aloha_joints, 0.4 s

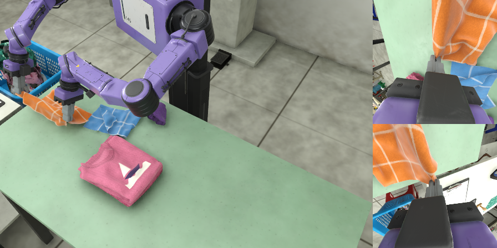R joints 51 55 121 108 -98 -87 -32, 558 -227 914, 39 11 -91, 88 24 41, 2. L joints 74 16 85 100 -97 -107 46, 483 -8 881, 40 11 -91, -88 -24 -41, 2. Torso joints 783. Base. Camera 720 919 1835, -43 -48 -76, -74 67 0
[1.296, 0.281, 1.479, 1.742, -1.685, -1.864, 0.809, 0.02, 0.886, 0.965, 2.113, 1.882, -1.709, -1.521, -0.565, 0.02, 0.783, 0.000, 0.000, 0.000]

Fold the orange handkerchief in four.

[1.288, 0.267, 1.435, 1.728, -1.789, -1.853, 0.838, 0.00, 0.820, 0.916, 2.102, 1.794, -1.896, -1.321, -0.650, 0.00, 0.784, 0.000, 0.000, 0.000]
